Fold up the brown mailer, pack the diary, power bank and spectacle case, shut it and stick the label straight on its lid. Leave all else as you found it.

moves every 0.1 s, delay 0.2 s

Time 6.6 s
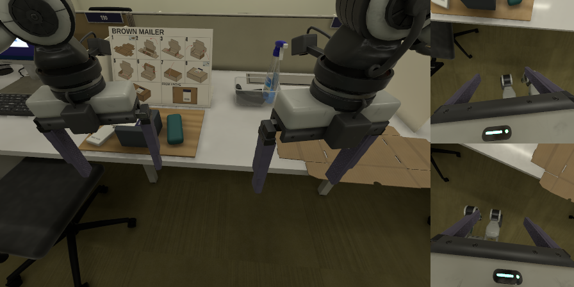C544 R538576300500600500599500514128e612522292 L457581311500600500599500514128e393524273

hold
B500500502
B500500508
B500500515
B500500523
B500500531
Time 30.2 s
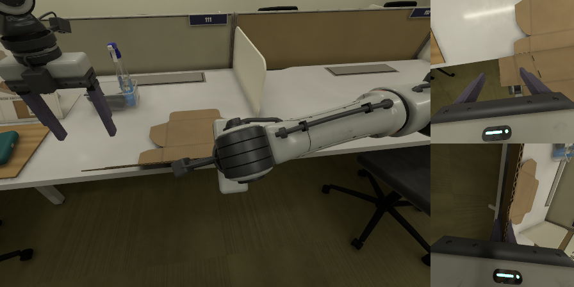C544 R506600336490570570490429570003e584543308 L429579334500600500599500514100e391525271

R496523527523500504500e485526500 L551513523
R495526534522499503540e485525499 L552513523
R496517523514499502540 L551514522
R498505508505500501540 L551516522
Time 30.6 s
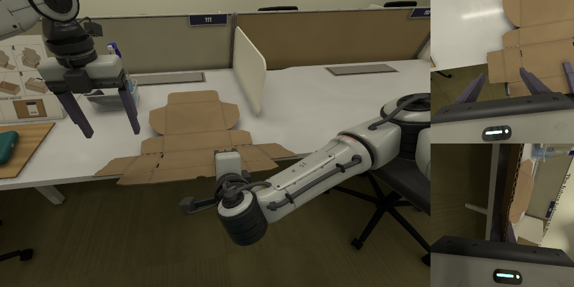C544 R504610345487542590495409541003e577555308 L447583342500600500599500514100e406527283

R500500501500500500540 L548523519e543509518
R500501500499500499540 L543532515e539512514
R500507501499500499537 L536541511e533519511
R500514501 L529547507e526524508
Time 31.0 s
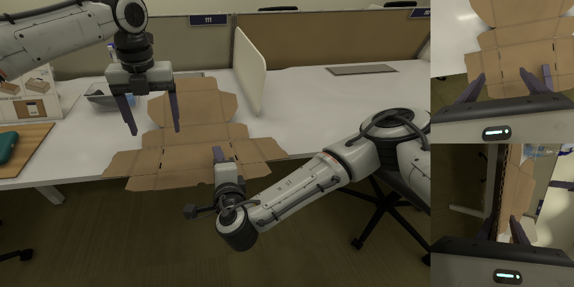C544 R504612349486534593496406533044e576556308 L468592351500600499599501514100e425531292

R500518500 L521547504e518523505
R499518499 L514542503
R500518499 L507534502
R500517500 L502526500
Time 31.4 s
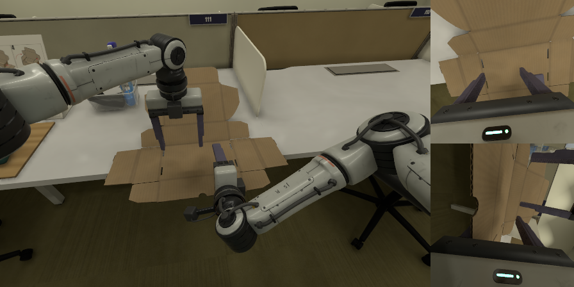C544 R504618349487534593495406534080e575560308 L479611353499600499599501514100e435541294

R500511500 L500519500
L500514500
L499511500
hold
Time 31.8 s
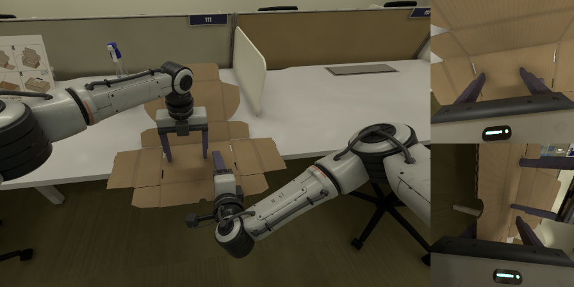C544 R504624349487534593495406534080e574563307 L481621354500600500599500514099e436545294

hold
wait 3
R500501502
hold
R500501502
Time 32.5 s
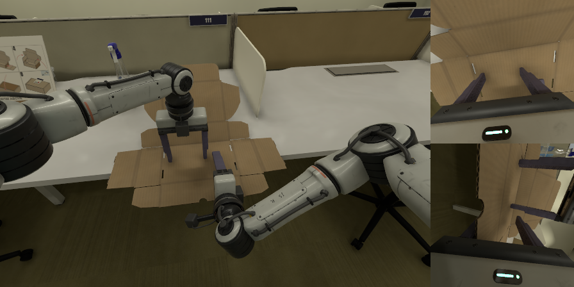C544 R503624349487534593495406534080e574563307 L481621354500600500599500514099e436545295

hold
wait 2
R507500479491500499482e509492501 L499512500
R514499458482500498465e517486501
R516498452479500497500e519484501 L499513500
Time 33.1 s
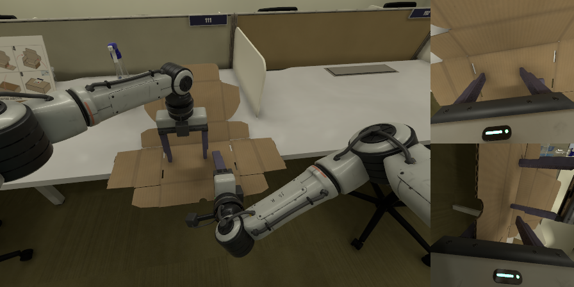C544 R505624346487539591495408539080e576562307 L481621354500600500599500514099e436545294

R515499456480500497464
R511497467485500498500 L499514500
R507495479490500498500
R504489491494501499500
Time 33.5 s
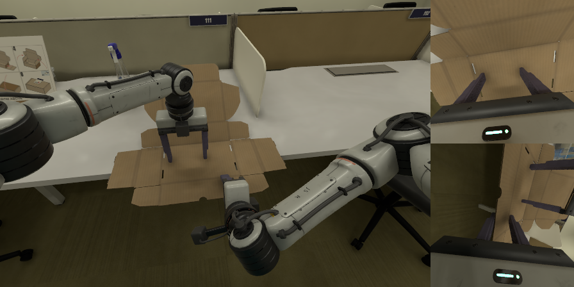C544 R511622328488562577491422562039e583557307 L481621354500600500599500514099e436545295

R501483499
R500479504498500500500
R499476508
R498476513499500500500
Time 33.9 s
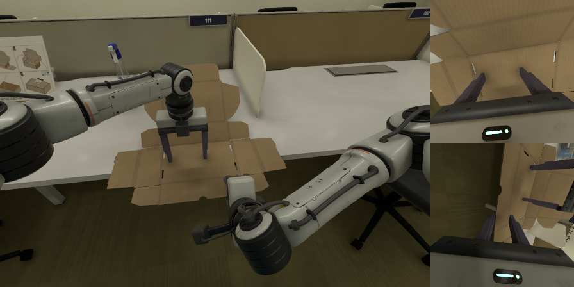C544 R512616325489567573491426566040e585553308 L481621354500600500599500514099e436545295

R497479517498500500500e504481500
R497483521498500500500e506480500
R496486525498500500500e504485499
R496491528497500500500
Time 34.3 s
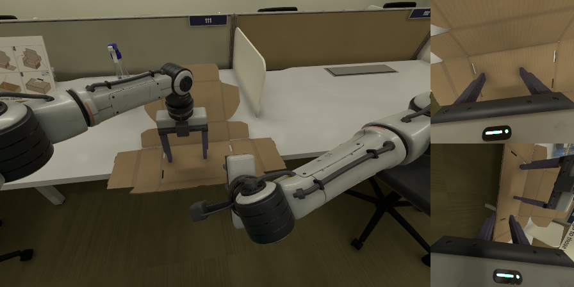C544 R511607331489570571490428569040e588545308 L480621354500600501599500514099e436545295

R495497530497500500500
R496503530497501500500
R496508529497501499500
R497513527496500499500
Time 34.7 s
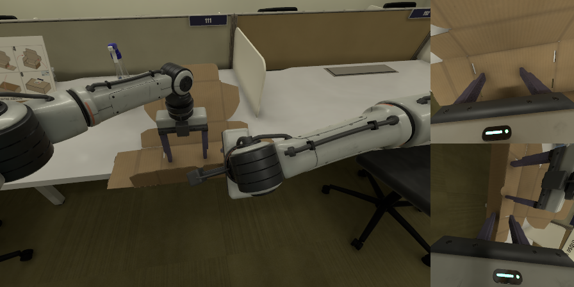C544 R509604341490573567490432573039e589542307 L481621354500600501599500514099e436545295

R498514520497500500500
R502502496498500500500
R507487471499500500500
R514483458496500502500e517487494 Le500505500
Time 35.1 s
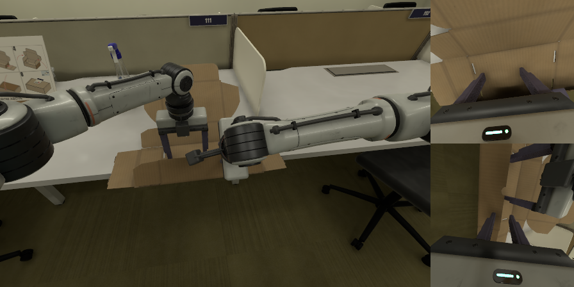C544 R509607346490577564489436576039e589542307 L481621354500600500599500514099e436545295

R520485459492500503497
R523491466489502504500
R522495474486505505493
R520498484481513507500
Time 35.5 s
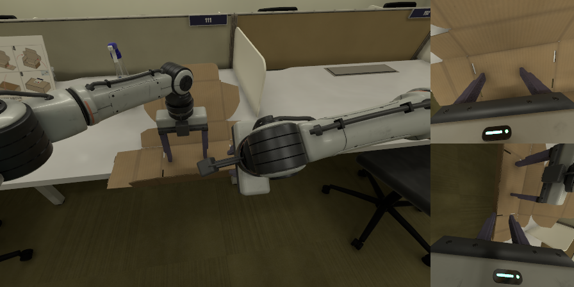C544 R517600329487582556492443582036e599538303 L481621354500600501599500514099e436545295

R518499492477520508493
R517500497474525508500
R516500499472528508494
R516499500471529509500
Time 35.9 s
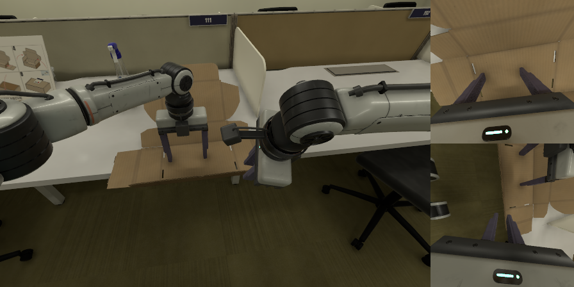C544 R525598324489594531521472594025e607537298 L481621354500600501599500514099e436545295

R517499500472529509494
R517500500472528508500e511504493
R516500500472528508495e510504493
R516500500472529509500
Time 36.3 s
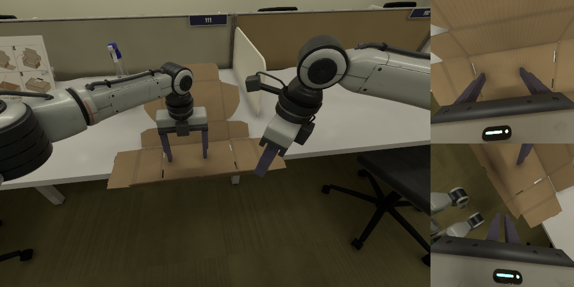C544 R532598324481598495561516578013e612540295 L481621354500600500599500514099e436545295

R516499500472529509494
R516499501472528508500
R515500501474526508500
R509500501484516505500
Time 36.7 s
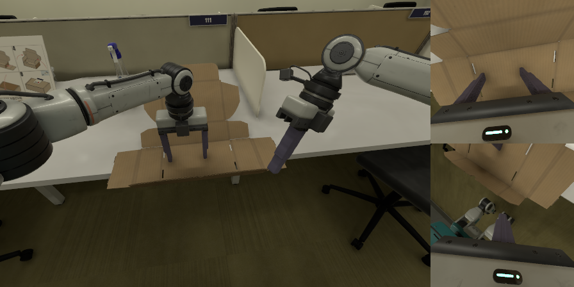C544 R539597324460586467581549532000e617544291 L481621354500600501599500514099e436545295

hold
R499501501
R500501501500500500500
hold
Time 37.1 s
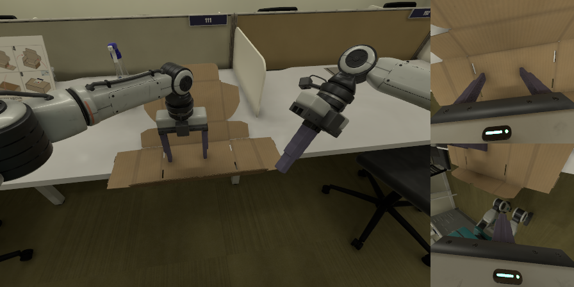C544 R542596323452579462582556512000e619546289 L481621354500600500599500514099e436545295

R499505502
R493520505
R488535507
R487538504e490511508
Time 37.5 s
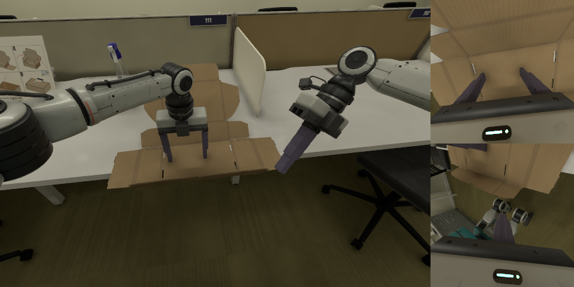C544 R541600324451579462582556512000e618547290 L481621354500600501599500514099e436545295

R490531502
R494519505500500501500
R496510511500501503500
R495503521501502505500
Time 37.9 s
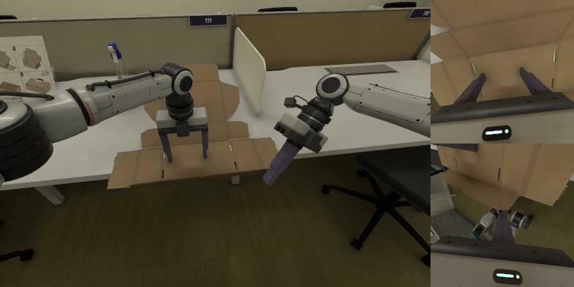C544 R536613325451578462581557512000e614552292 L481621354500600501599500514099e436545295

R494500529502502506500
R490501533502502505500
R485504532502502501500
R479505527503502498500
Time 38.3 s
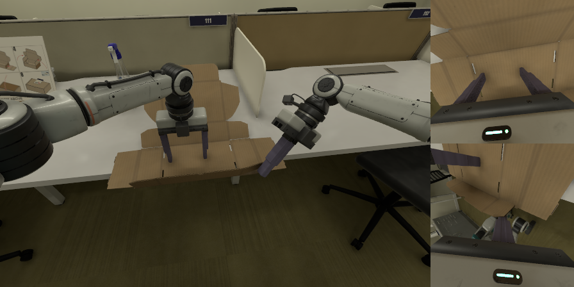C544 R533613336444575464577563512000e609554296 L480621354500600501599500514099e436545295

R474504521503501497500
R470504513501500496500e473495516
R467504505499499496500
R468503496496498496500
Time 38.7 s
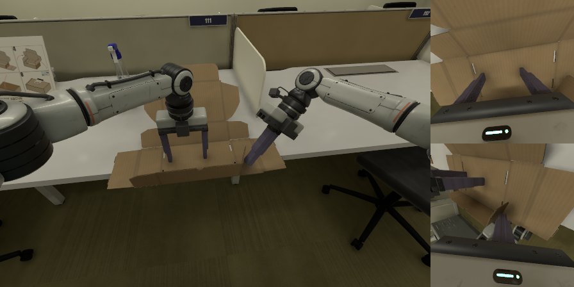C544 R523614344447578467579560512000e597554303 L480621354500600501599500514099e436545295

R473504489493496496500
R482505482492494496500
R492506479491494496500
R498504486494496498500
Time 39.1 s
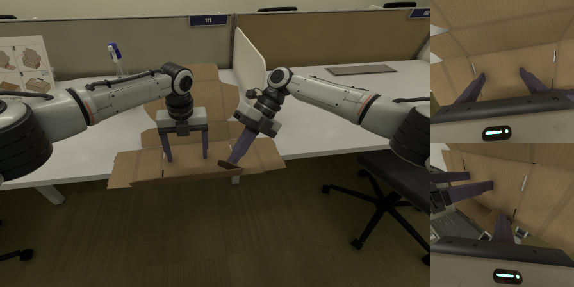C544 R512615340454578457582556513000e585554307 L481621354500600500599500514099e436545295

R499502495
hold
hold
R502493519500501500500
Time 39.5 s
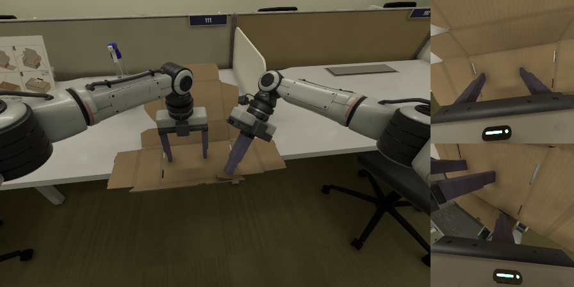C544 R511616336457576452583555513000e583555308 L481621354500600500599500514099e436545295

R504483536502502500500
R508473537509506502500
R513468531516511504500e542479492
R518465532521515505500e559478483
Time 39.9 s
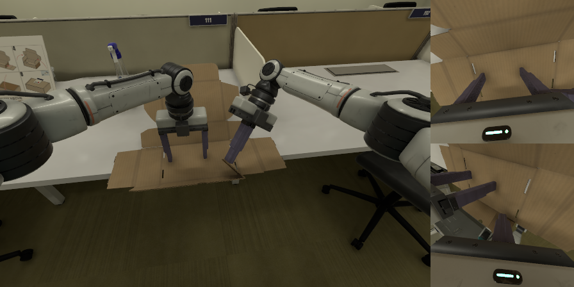C544 R513609346454578458582555513000e580551309 L481621354500600500599500514099e436544295

R519466535523516505500
R519478543521513501500
R519492552517510496500
R517501556514508493500
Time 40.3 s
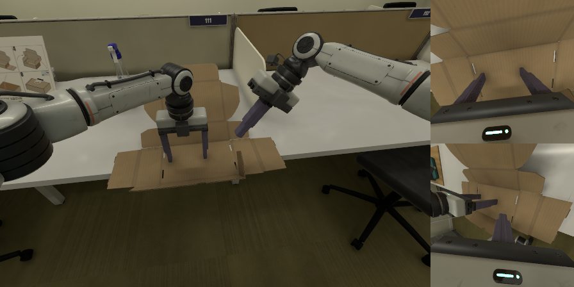C544 R521595362445583495582555513000e599543303 L480621354500600501599500514099e436545295

R517505555513506492500
R516509553512506492500e479494510
R514514549511506492500
R506527535507504494500
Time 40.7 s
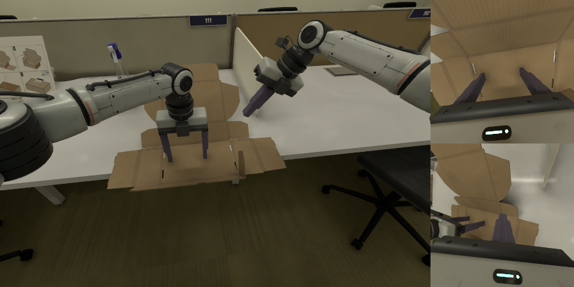C544 R528596385454587517589544514000e592541306 L481621354500600501599500514099e436545295

R498540520504502497500
R493543510
R491536505
R492523500500500501500
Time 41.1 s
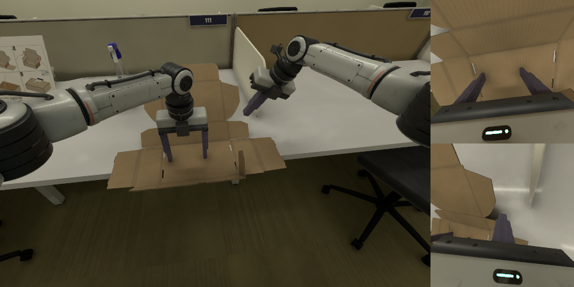C544 R529609395460588525591538514000e584547309 L481621354500600500599500514099e436545295

R497512496500500503500
R500502488499500507500
R502495480497500511500e534503487
R502496472495499515500e537508484
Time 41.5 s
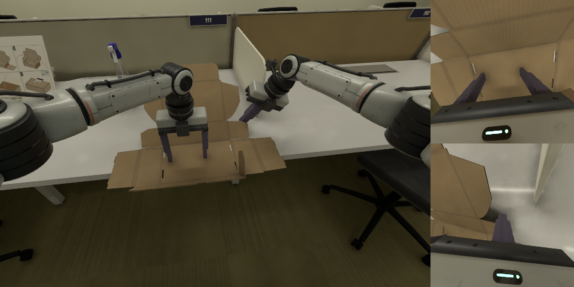C544 R527614393455586526589543514000e587551307 L481621354500600500599500514099e436545295

R502501467494498516500e536513481
R498504465494497512500
R493504466495497506500
R486505469496498500500
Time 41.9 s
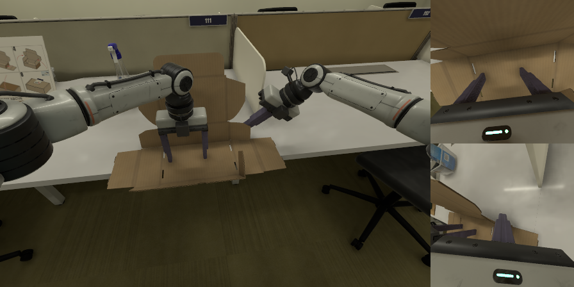C544 R527613380438576520578561512000e602554300 L480621354500600500599500514099e436545295

R480505474498498497500
R474504481500499496500
R470504489502501497500
R468504497504503498500e490493508
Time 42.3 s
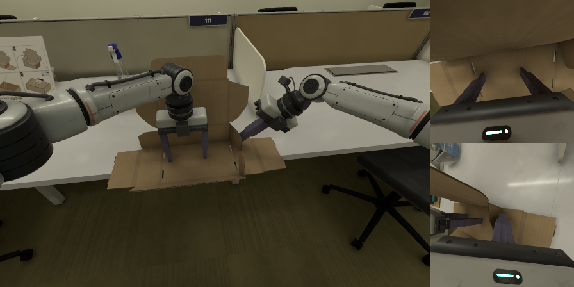C544 R519614368439578517580559512000e606554298 L481621354500600500599500514099e436545295

R470505506506504498500e487494509
R477505516509506498500
R486506521510506499500
R493504515506504500500
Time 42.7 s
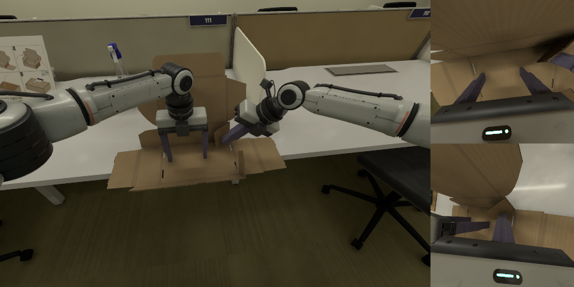C544 R507615370444578528582555512000e601552301 L481621354500600500599500514099e436545295

hold
hold
hold
hold
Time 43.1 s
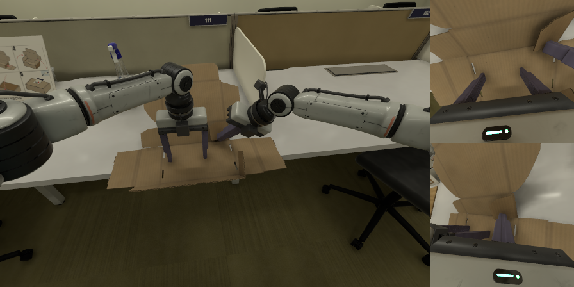C544 R506616373445576535583555512000e599552302 L481621354500600501599500514099e436545295

hold
R500503502
hold
R500503501500500500500
hold
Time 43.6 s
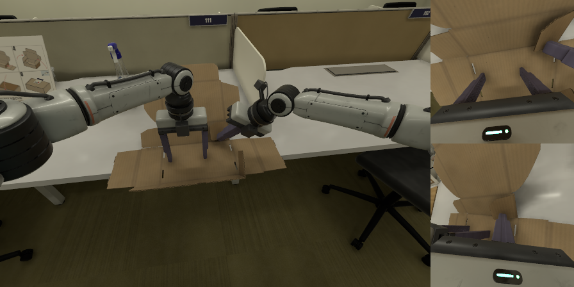C544 R506616373445576535583555512000e599552302 L481621354500600501599500514099e436545295

hold
R507494484499499500500
R515483468496498500500
R519473470490494500500
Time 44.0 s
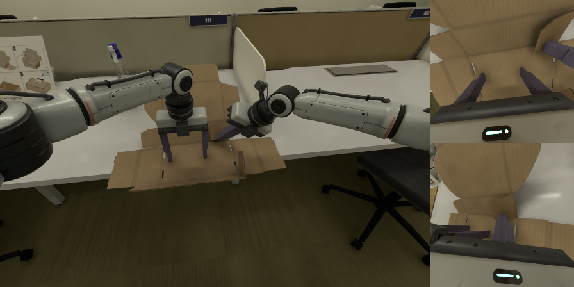C544 R506616372445576535583555513000e602552301 L481621354500600500599500514099e436545295

R521468478483489500500
R527465481479485501500
R534466482479486503500
R543482486489493507500e520496485
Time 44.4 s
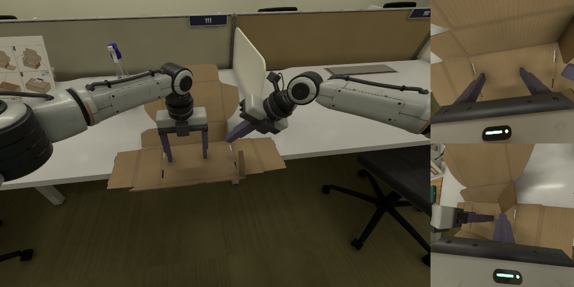C544 R515603360442580515582557512000e608546298 L481621354500600501599500514099e436545295

R551500491500502509500
R556511494505507510500
R556513495507508510500
R556515495507508510500
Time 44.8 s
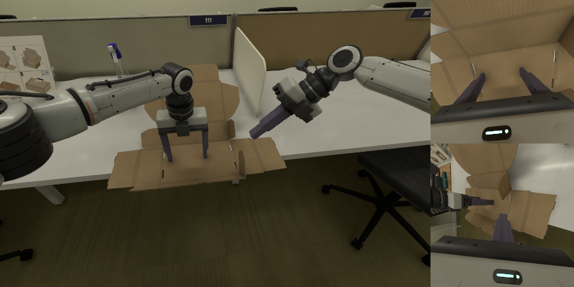C544 R535598354434575504575566510000e621548286 L480621354500600501599500514099e436545295

R553520496507508510500
R540533498506506507500
R525545499503504504500
R511549500501502502500e498512499
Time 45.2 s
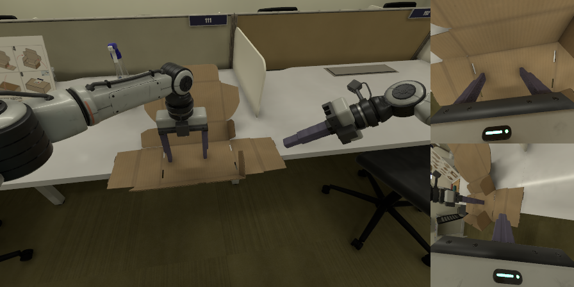C544 R559606352425563520565575509000e633551268 L480621354500600501599500514099e436545295

R501545500e494514507
R491534500500500500500e494511507
R484523498
R478514498
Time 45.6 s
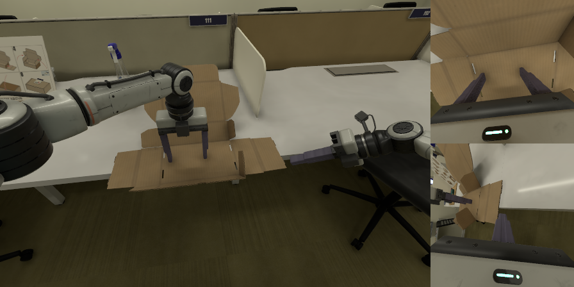C544 R562625352423560523563577510000e631557269 L481621354500600501599500514099e436545295

R475507497
R483491499
R491475501
R493468501
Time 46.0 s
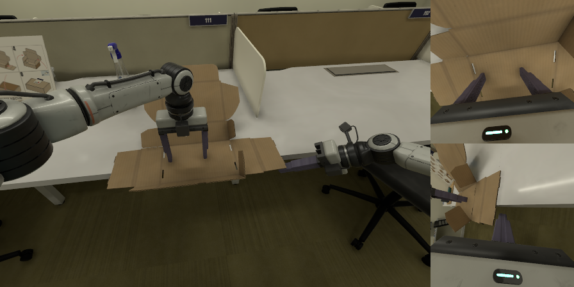C544 R553629350423560523563577510000e630557271 L481621354500600500599500514099e436545295

R491467501
R488467501
R486468502
R482470500
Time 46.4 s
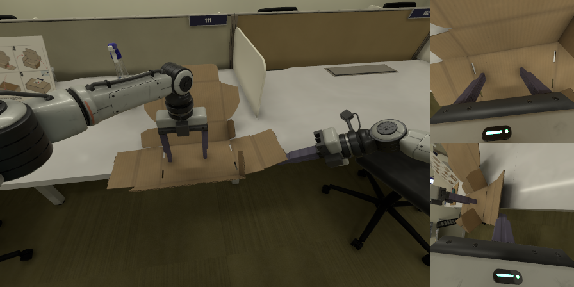C544 R550615350424560524563577510000e632552269 L481621354500600501599500514099e436545295

R478473499
R472481498500500500500e497492508
R468491497500500499500
R468504497500500496500
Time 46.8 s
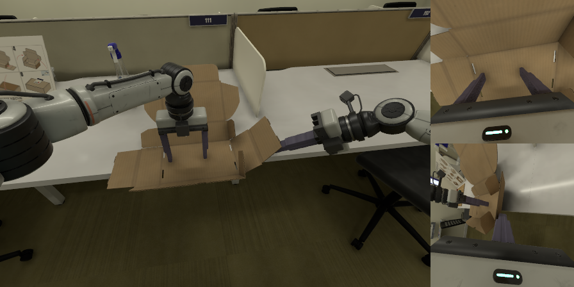C544 R541602349424560524564577510000e632549271 L480621354500600501599500514099e436545295

R470514497500500492500
R471519496501499485500
R476517496503499480500
R498509495502500486500
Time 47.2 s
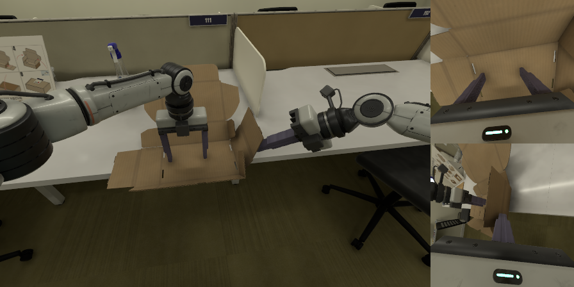C544 R528603347430567524570570510000e626548280 L480621354500600501599500514099e436545295

R519498492
R524492485
R517490480
R511489478499500499500
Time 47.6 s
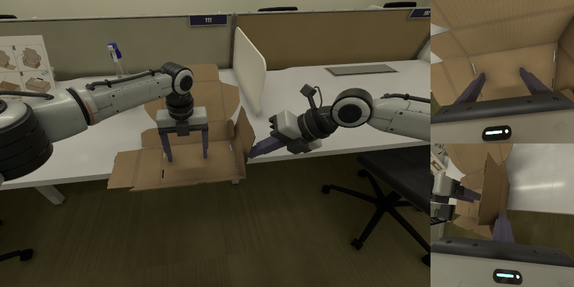C544 R530605344441577526581558512000e628545278 L480621354500600500599500514099e436545295

R507487479499499498514
R500484485498498495500
R494481494496498491540
R485474503494496486500e474481539 Le501506500
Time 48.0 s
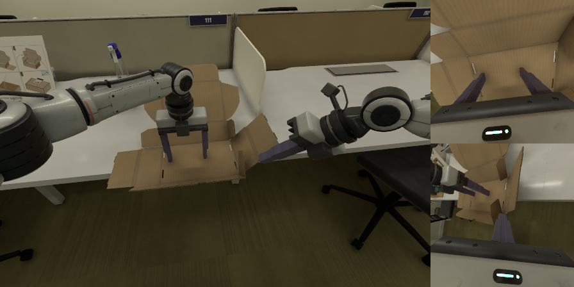C544 R534599334443578526582556513000e632542272 L481621354500600501599500514099e436545295

R480470507493495483500
R486480506495497487500
R495494503
R500501501499500500500
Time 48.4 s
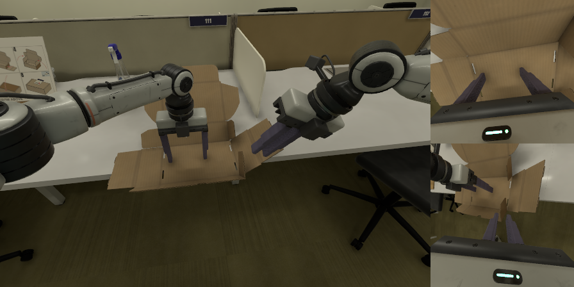C544 R528588334459590517591539514040e620535288 L481622354500600500599500514099e436545295

R500501501
hold
hold
L499493500
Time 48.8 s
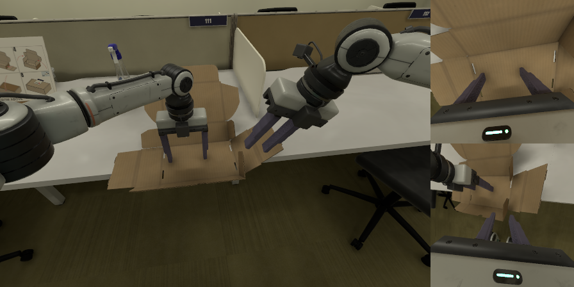C544 R527587334460590516592538513040e619535288 L481621354500600501599500514099e436545295

R497502504499500499520 L497472501500500500487
R481501512497499492500 L488459508503500497500
R464501522495498485540 L477461514506499494465
R455502529494498482500 L465475520508499492500
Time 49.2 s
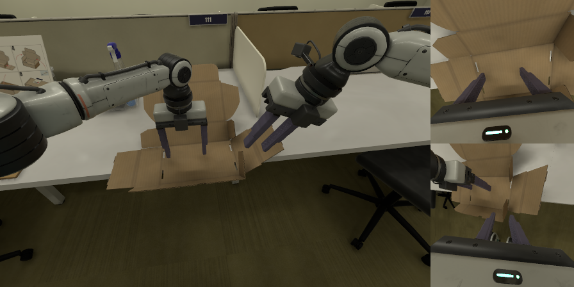C544 R524587336464592513593534513040e614534293 L478611355501600502599499514097e432541294

R456503529494498482540e414482537 L461485524509498491468e461495488
R459506526495499484530 L461489525509498491500
R463510524496499485515 L461490524509499491477
R474523519497499490500 L460492524510499491500
